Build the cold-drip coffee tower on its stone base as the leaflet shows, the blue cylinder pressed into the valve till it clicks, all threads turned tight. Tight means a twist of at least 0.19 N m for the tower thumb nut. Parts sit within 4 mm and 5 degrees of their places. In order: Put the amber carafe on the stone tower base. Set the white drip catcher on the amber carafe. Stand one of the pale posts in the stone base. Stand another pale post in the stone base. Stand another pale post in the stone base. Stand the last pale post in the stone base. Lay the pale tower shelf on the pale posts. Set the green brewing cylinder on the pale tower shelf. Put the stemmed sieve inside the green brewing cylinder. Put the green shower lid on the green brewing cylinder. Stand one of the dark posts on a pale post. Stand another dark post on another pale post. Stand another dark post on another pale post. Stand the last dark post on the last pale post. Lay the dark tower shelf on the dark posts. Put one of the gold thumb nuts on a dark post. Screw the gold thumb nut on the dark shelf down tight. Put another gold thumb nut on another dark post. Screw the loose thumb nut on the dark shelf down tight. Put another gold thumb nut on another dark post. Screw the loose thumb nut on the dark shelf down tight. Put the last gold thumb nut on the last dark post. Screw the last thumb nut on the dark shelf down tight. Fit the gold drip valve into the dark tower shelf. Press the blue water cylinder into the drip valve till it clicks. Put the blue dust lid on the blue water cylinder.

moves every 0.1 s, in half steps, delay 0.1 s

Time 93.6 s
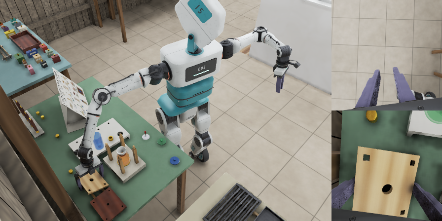C546 R387845444492599492572512568127e415728501 L673778562514598490441500419032e651726642

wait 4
R500478498
R500448498
R498414500500498500500
R502402502500494500500
R502438502500494500500
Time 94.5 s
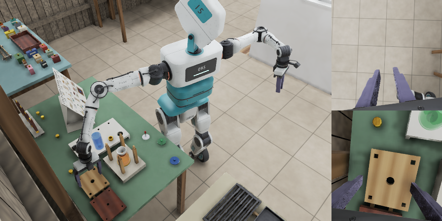C546 R387831444491599491571513569118e411723508 L673778562514598490441500419032e651726642

R500482500
hold
hold
hold
R509522509498502504508
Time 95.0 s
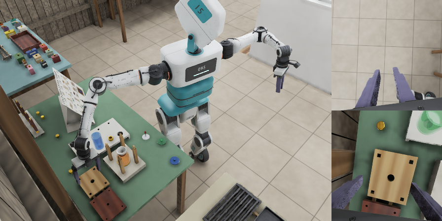C546 R387826444491599491570512570118e410720512 L673778562514598490441500419032e651726642

R517546515496504506510
R515554513496504506500
R509552509
R502540502498500502500
R494526494
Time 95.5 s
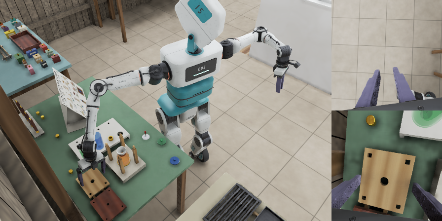C546 R390838446488599489571517568128e410721510 L673778562514598490441500419032e651726642

R489512489
R489504489
R487500489
R487500487
hold
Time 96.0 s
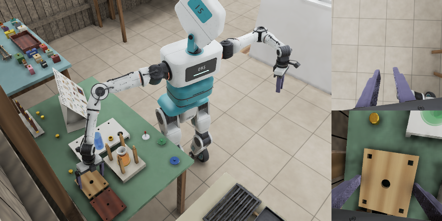C546 R387841444487598488571517568128e412724506 L673778562514598490441500419032e651726642

R498496498
R502482502
R502468504502500498500
R498472500509502493500
R492482493513502485500
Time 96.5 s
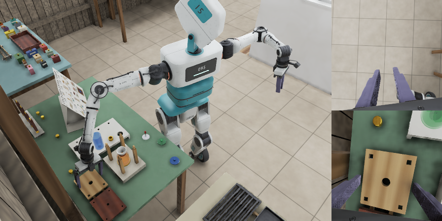C546 R387836443488599489571516568128e411723507 L673778562514598490441500419032e651726642

R490494493515500483500
R492498493513500485500
R498500494507500490500
hold
hold
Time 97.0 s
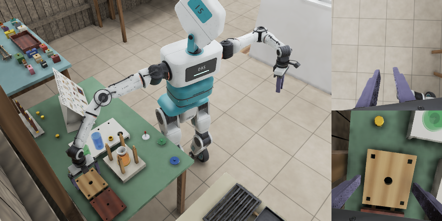C546 R385835442501600500573500569128e416729499 L673778562514598490441500419032e651726642

hold
R502512498
R502522498
R502526498
R500524500
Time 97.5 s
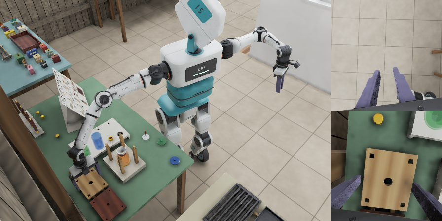C546 R386838442500600500573500569128e417730498 L673778562514598490441500419032e651726642

R500524500
R498522500500498502500
R500524500
R500524500500500500500
R500520500
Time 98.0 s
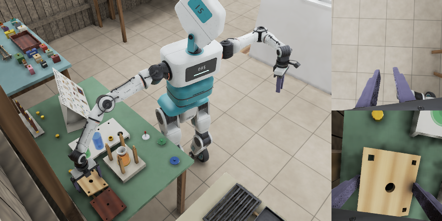C546 R386844442501600500572500569128e420735494 L673778562514598490441500419032e651726642

R502516500
R506516504
R508514507
R508512507
R504508504498500506500
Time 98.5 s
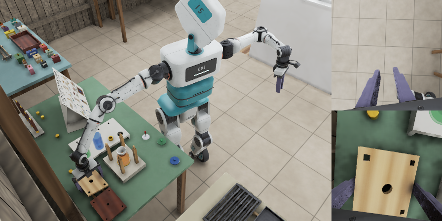C546 R388846443501600501572499569128e420735494 L673778562514598490441500419032e651726642

R498498504491500513500
R498490500483500519500
R500490498485500513500
hold
hold
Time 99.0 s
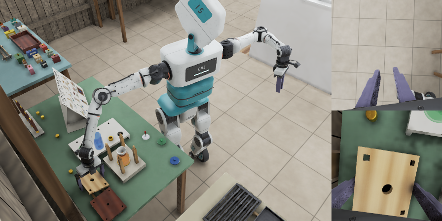C546 R388845444491599491572513568128e415728501 L673778563514598490441500419032e651726642

R500504498500500500490
hold
hold
hold
hold
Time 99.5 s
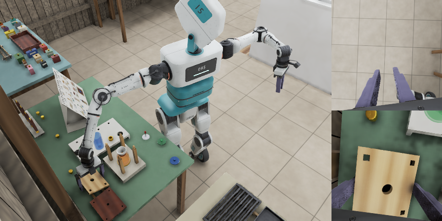C546 R388845444491599492572512569127e415728501 L673778562514598490441500419032e651726642

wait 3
R500478498
R500448498
R500416500500498500500e474468550
R502404500500494498500e476472556
R502438502
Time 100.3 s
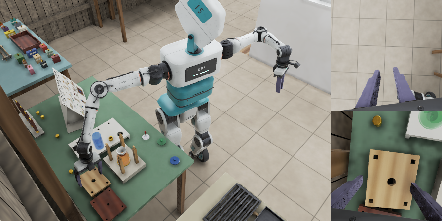C546 R388832443491599491571513569118e411723508 L673778562514598490441500419032e651726642

hold
R502502500
R500502500
hold
R502502500500500500507
R510516507498502502500
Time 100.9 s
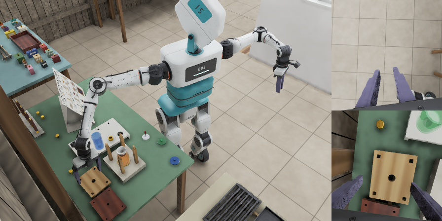C546 R388826444492599491570512570118e409721512 L673778562514598490441500419032e651726642

R519536517496504506510
R519548517496504506500
R513550511496504504500
R506544502
R496534498
